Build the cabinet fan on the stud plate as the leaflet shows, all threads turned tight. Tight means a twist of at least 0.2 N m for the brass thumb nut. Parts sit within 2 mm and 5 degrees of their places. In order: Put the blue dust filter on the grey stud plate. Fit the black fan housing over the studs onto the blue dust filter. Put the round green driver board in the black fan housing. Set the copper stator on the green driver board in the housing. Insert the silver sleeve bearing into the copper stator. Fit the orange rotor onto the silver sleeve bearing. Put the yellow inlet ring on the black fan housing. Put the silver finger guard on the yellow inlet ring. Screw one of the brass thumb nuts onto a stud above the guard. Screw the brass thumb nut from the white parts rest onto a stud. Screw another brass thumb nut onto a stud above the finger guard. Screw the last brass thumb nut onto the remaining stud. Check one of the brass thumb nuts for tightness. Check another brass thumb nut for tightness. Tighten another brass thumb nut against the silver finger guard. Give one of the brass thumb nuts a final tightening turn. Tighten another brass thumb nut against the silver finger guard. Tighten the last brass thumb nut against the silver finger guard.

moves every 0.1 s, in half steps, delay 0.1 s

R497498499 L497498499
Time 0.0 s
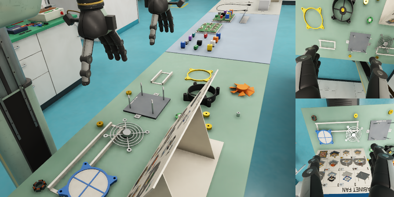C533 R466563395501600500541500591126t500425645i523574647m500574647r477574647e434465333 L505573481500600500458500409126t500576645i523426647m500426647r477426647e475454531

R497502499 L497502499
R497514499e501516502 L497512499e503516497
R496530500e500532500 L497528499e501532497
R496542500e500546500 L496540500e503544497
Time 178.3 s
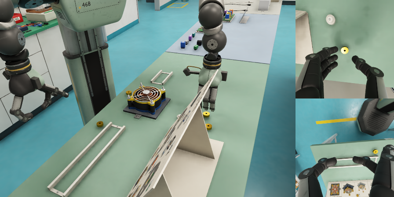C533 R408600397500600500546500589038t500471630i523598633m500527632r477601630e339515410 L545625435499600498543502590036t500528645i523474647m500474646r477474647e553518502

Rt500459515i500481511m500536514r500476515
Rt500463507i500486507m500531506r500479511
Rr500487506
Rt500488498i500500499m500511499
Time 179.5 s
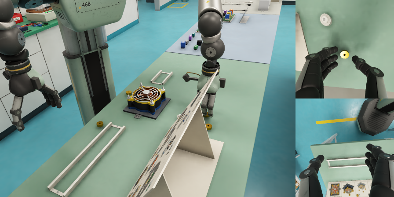C533 R408600397500600500546500589107t500436645i523562647m500561647r477562647e339515410 L545633435499600497549503587036t500528645i523474647m500474646r477474647e553521502

Rt500506500i500491500m500490500r500489500 L499516503
Rt500507500i500490500m500489500r500489500 L499506503
Rt500507500i500489500m500488500r500489500
Rt500508500i500488500m500488500r500488500
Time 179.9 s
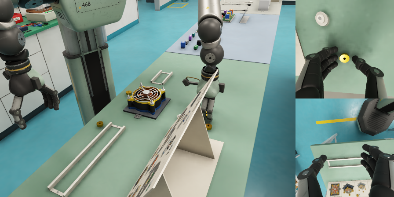C533 R408600397500600500546500589087t500443645i523551646m500548646r477549646e339515410 L545636435499600498549503587036t500528645i523474647m500474646r477474647e552525501

Rt500508500i500488500m500488500r500488500
Rt500509499i500488500m500488500r500488500
Rt500510499i500488500m500488500r500488500
R501498504t500510500i500488500m500494500r500489500
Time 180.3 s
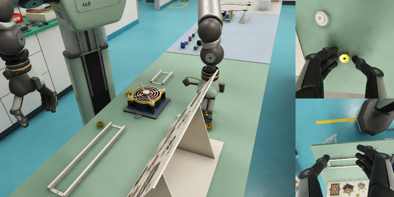C533 R408600397500600500546500589065t500452645i523537646m500534646r477535646e339515410 L545636435499600497549503587036t500528645i523474647m500474646r477474647e552525501

R502498506t500510500i500494500m500495500r500495500
Rt500510500i500495500m500496500r500496500
Rt500511500i500496500
Rt500505500i500499500m500499500r500499500
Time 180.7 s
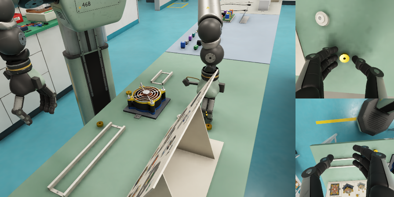C533 R408600398500600500546500589047t500463645i523529647m500527646r477528646e339515410 L545636435499600497549503587036t500528645i523474647m500474646r477474647e552525501

R501498502t500503500i500497500m500497500r500497500
Ri500499500m500499500r500499500
Rt500504500
Rt500505500m500501500
Rt500505500 Lt500498500i500502500m500502500r500502500
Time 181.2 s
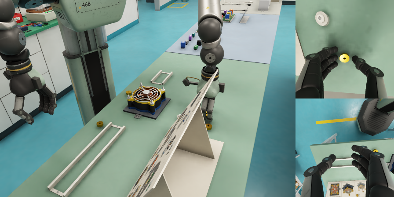C533 R409600398500600500546500589040t500468645i523526646m500525646r477525646e339515410 L545636434499600497549503587036t500528645i523474647m500474646r477474647e552525501

Rt500502500i500498500m500499500r500499500 Lt500495500i500505500m500505500r500505500
Rt500506498i500496499m500497499r500497499 Li500505500
Rt500501500i500499500m500499500r500500501 Lt500495500i500505500m500505500r500505500
Rt500501500i500501500m500501500r500501500 Lt500495500i500505500m500505500r500505500
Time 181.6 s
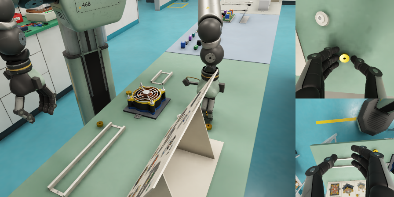C533 R409600398500600500546500589034t500473644i523524646m500524646r477524646e339515410 L545636434499600497549503587028t500524645i523478647m500478646r477478647e552525501

Lt500495500
Rr500501500 Lt500496499i500502499m500502499
Lt500490496i500505498m500505498r500505498
Lt500485494i500507497m500508497r500507497
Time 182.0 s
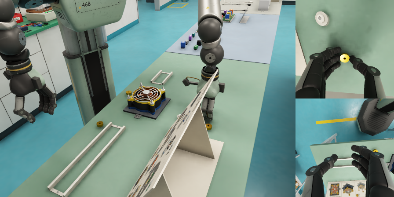C533 R409600398500600500546500589035t500472645i523525646m500526646r477526646e339515410 L545636435499600497549503587022t500520645i523483646m500481646r477483647e552525501

Lt500487495i500506498r500506498
Lt500490497i500504499m500511497r500504499
Lt500493498m500513496
Lt500494498
